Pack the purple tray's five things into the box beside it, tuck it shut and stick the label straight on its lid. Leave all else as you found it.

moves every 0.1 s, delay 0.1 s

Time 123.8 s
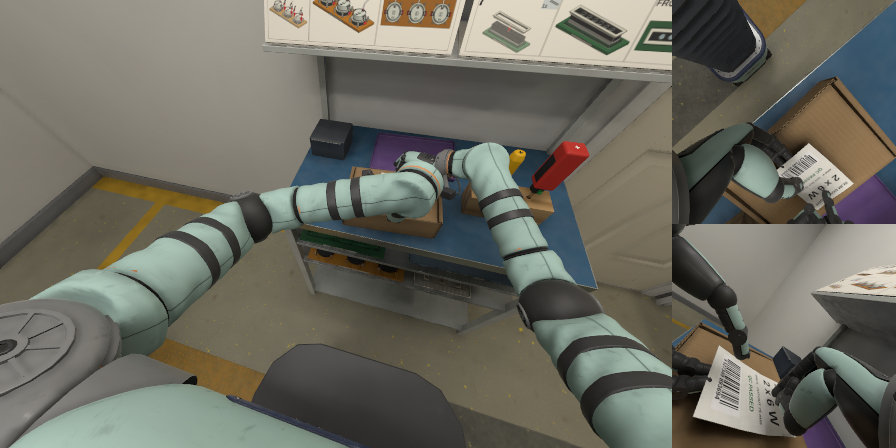C556 R534615365459590517434458563000t517537568i515540605m505537563e575592270 L529612346515541590503409541023t512478604i518444605m504443606e454583310

R500505495 Lm500501500
R499504496 Lm499501500
R499503497
R500503497
Lm500500499
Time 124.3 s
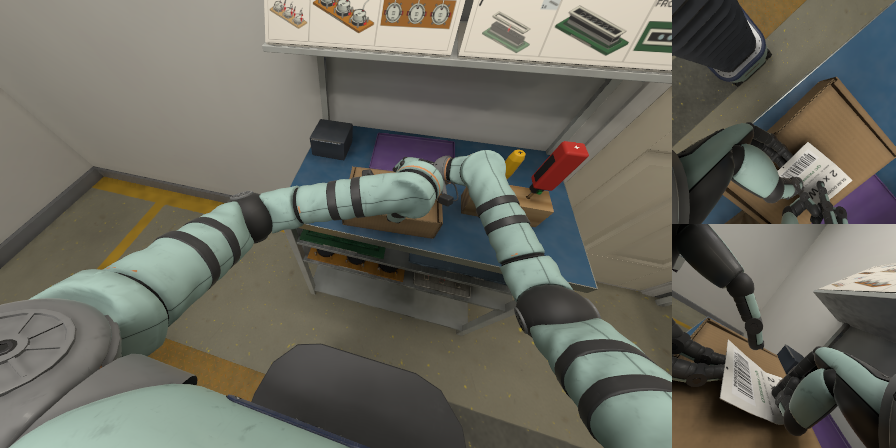C556 R534618364459590517435458563000t517537568i515540605m505537563e575594269 L529612346515541590503409541022t512478604i518444605m504443606e454583310

L499500497m500500499
L498500496
Ri500499500 L498500495
L498500494
L498500493m500501499
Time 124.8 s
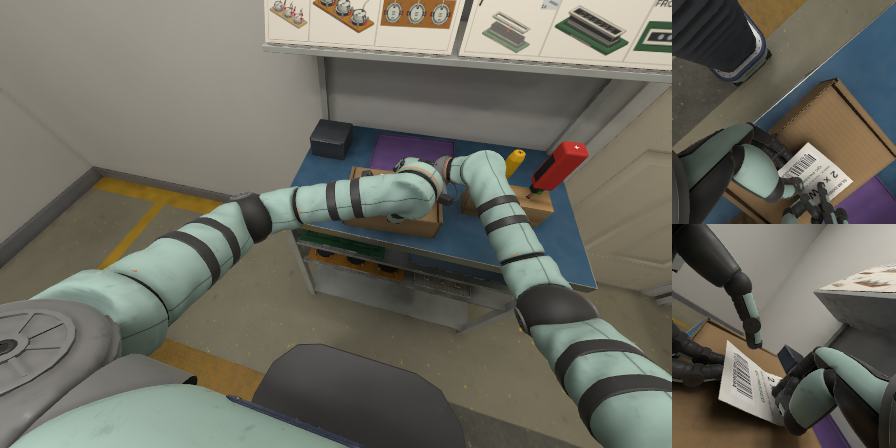C556 R534618364459590517435458563000t517537568i515541605m505537563e575594269 L529612346515541590503409541023t512478604i518443606m503443605e454583310

L498500492e503503497
L498499491m500501500
L498499493
L498500495
hold
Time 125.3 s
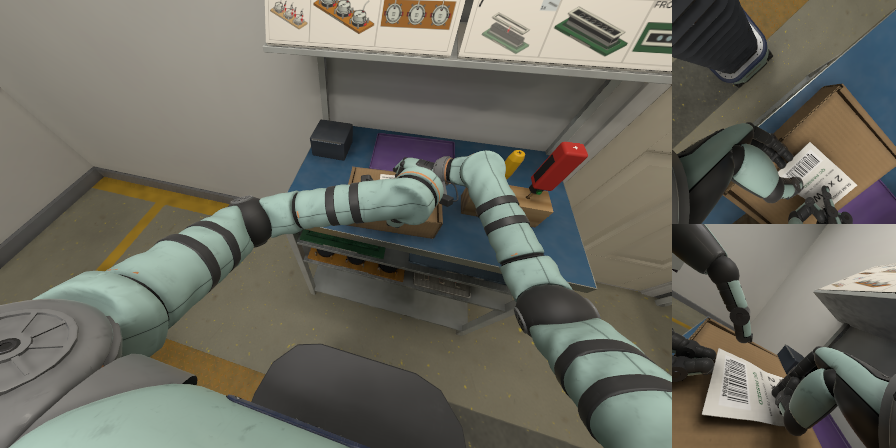C556 R534618364459590517434458563000t517537568i514541605m505537563e575594269 L529612343515541590502409541022t512478604i518444605m503444605e454585309

hold
hold
L497499492t500506500i500494500m500494500
R500502497 L493496486t500511500i500488500m500488500
R499496497 L486490485t500516500i500484500m500484500
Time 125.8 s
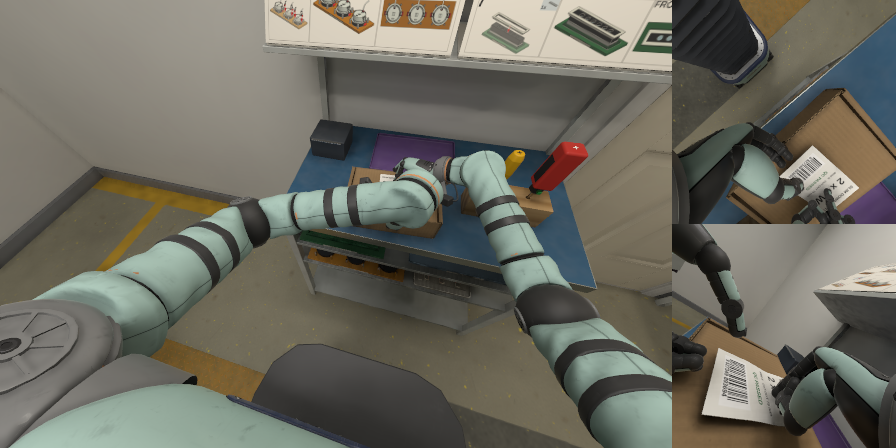C556 R534618364459590517435458563000t517537568i515540605m505537563e575594269 L528611341515541590503409541028t512481604i518441606m503441605e454586309

R498491495 L479483487t500518500i500483500m500483500
R497490489 L472473492t501519500i500482500m500482500
R497493482 L467466497t501517499i500486499m500483500
R496499482 L464462503i500490498
R497506485 L464462508t500505499
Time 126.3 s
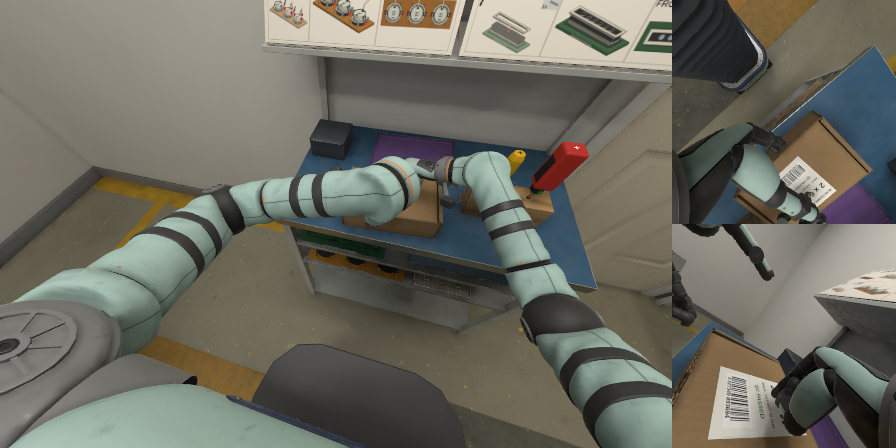C556 R533615359459590517434459563000t517537568i515539604m505537563e577596266 L514598337516541590503409541081t513508604i518415605m503414606e443581312

R498509490 L469468511
R499510495 L477476510e483493501
R500506497 L488487505e494502498
L496495500
Ri500501500
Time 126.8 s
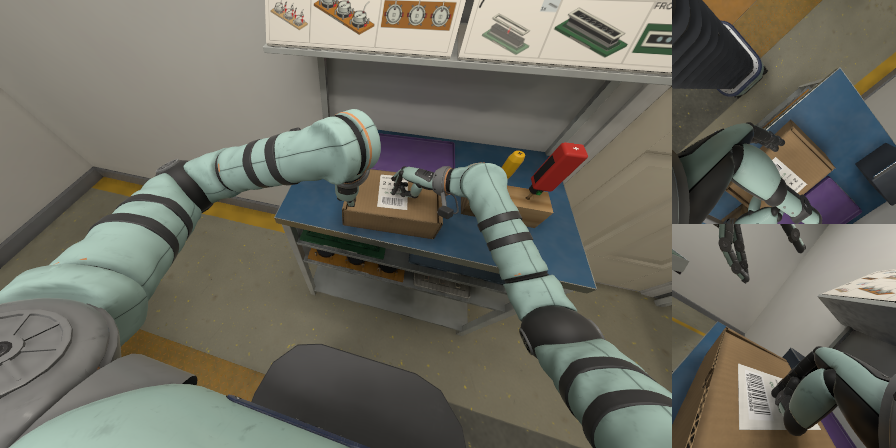C556 R532619357459590517434458563000t517537568i515539604m505537563e578599262 L502587342516541590503409541081t513510603i518413605m503411606e431570317

hold
Ri500501500
Ri499502501
R500501498 L500499498
R499496499
R498490502
R496488511i500501500
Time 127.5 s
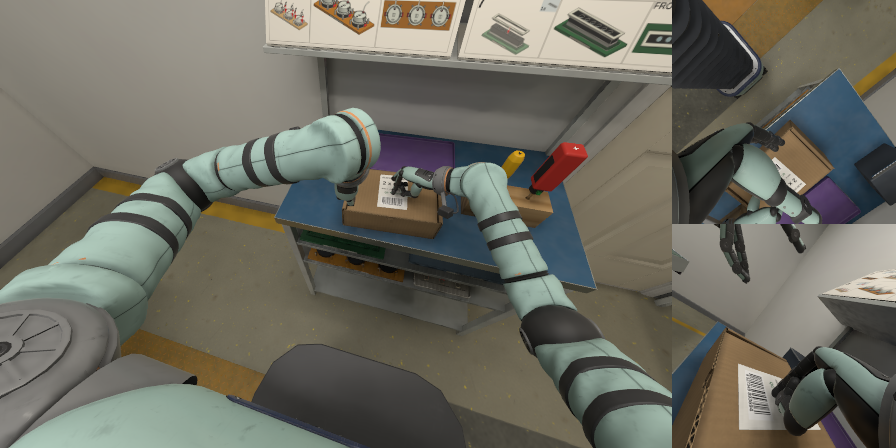C556 R532618357459590517434459563000t517537568i514540605m505537563e577599263 L501586343515541590503409541081t513510603i518413605m503411606e430569317

R493491520i500499500
R492497524
R493503522i500501500
R495507512
R497509501
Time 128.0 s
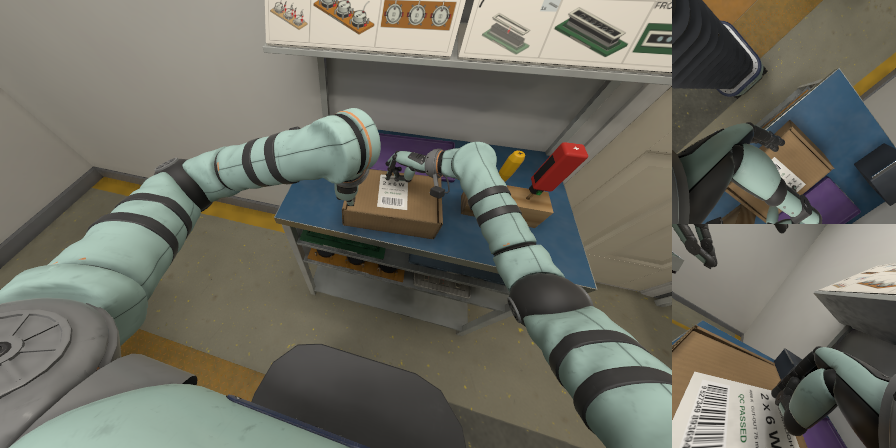C556 R529616368459590516434459563000t517537568i515539604m505537563e571589273 L501586342515541590503409541081t513510603i518413605m503411606e430569316

R500505496i500499500
R502501495i500500501
R509501494
R517501493
R522501492i500501500
